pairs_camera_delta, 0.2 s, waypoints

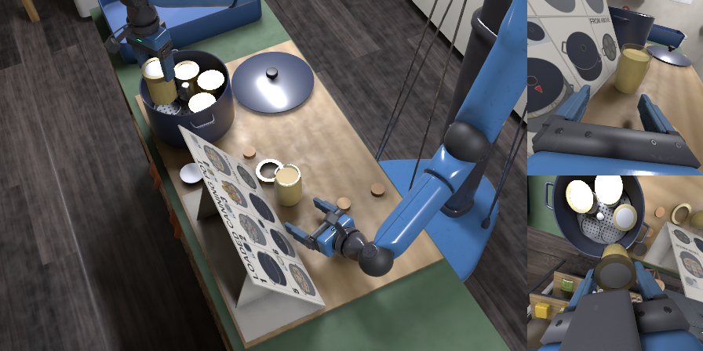R -249 -250 1411, 6 57 82, 82 44 -37, 68. L 97 96 1435, -63 -36 69, 73 -59 35, 86. Base. Camera 1288, -6 -57 -82

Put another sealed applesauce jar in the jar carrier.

R: position x=-3 y=-6 z=+27 rotation rx=+0.6 ry=+2.8 rz=+2.7 grip=-9 | L: position x=+1 y=+0 z=+0 | base forward=+0 left=+0 turn_left=+0.0
